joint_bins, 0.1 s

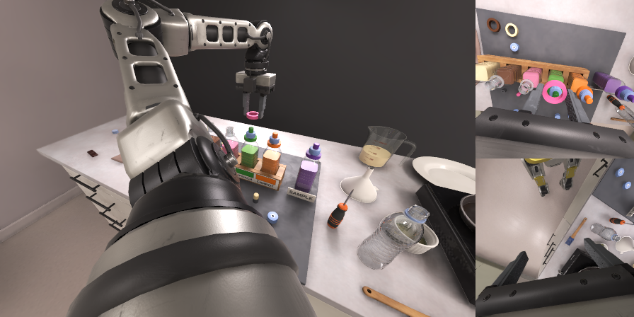R joints 137 26 -96 97 -47 100 -108, 340 -71 380, 0 0 -100, 0 100 0, 110. L joints 29 121 -35 90 -63 88 26, 265 584 252, 0 0 -100, 68 -73 0, 43. Torso joints 474. Base. Head 74 37. Camera 64 84 462, 22 77 -60, 96 -28 0

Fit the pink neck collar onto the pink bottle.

128 128 128 128 128 128 128 255 143 135 111 131 127 127 130 77 128 128 128 128 128 128
